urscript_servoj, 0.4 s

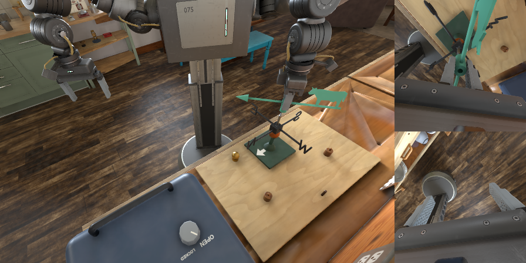R joints -20 129 20 128 -62 25 148, 379 -429 302, 0 0 -100, 0 -100 0, 110. L joints 121 32 -116 120 -70 18 -115, 465 227 261, 1 0 -100, 94 -34 1, 20. Torso joints 841. Camera 936 -57 679, -67 -2 -74, 5 100 -7
servoj([-0.3505, 2.2482, 0.3452, 2.2411, -1.0854, 0.4281, 2.5874]) # right
rq_move(0) # right
servoj([2.1133, 0.5558, -2.0220, 2.0872, -1.2199, 0.3116, -1.9998]) # left
rq_move(208) # left
set_torso([0.841])

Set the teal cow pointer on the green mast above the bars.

servoj([-0.3488, 2.2466, 0.3441, 2.2418, -1.0861, 0.4272, 2.5865]) # right
servoj([2.1138, 0.5501, -2.0168, 2.0988, -1.2184, 0.3174, -2.0034]) # left
rq_move(254) # left
